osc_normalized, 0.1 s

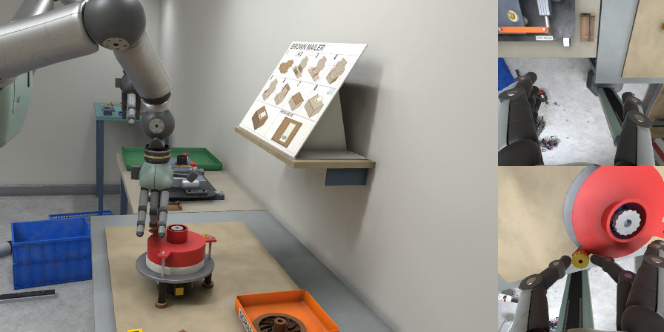R 450 -172 157, 1 0 -100, -16 -99 0, 29, tips 0 -25 145, 23 100 132, 0 22 146, -23 100 131. L 398 392 312, 0 0 -100, 0 -100 0, 126, tips 0 76 145, 23 -74 147, 0 -74 147, -23 -74 147. Base. Camera 372 -1280 572, 25 94 -23, 97 -24 8

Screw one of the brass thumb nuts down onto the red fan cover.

[0.000, -0.003, 0.003, 0.000, 0.001, -0.013, 0.55, 0.000, 0.013, 0.002, 0.000, 0.000, 0.000, 0.000, 0.000, 0.000, 0.000, -0.003, 0.006, 0.000, 0.000, 0.000, 0.000, 0.000, 0.000, -1.00, 0.000, 0.000, 0.000, 0.000, 0.000, 0.000, 0.000, 0.000, 0.000, 0.000, 0.000, 0.000, 0.000, 0.000, 0.000]
